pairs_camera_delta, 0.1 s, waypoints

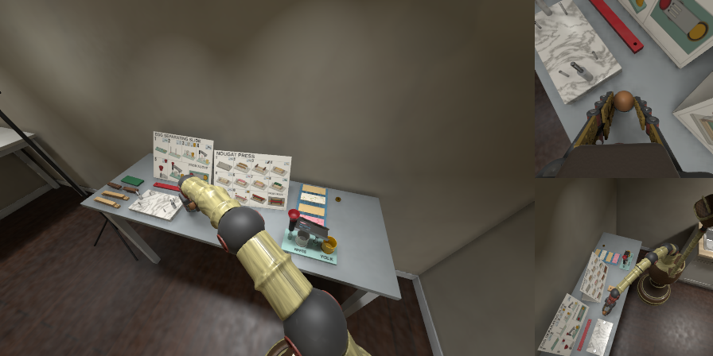R -406 146 965, -31 43 85, 74 -44 50, 40. Camera 807, 1 -74 -67

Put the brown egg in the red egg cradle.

position x=+4 y=-30 z=-29 rotation rx=+0.1 ry=+0.6 rz=+0.6 grip=-2
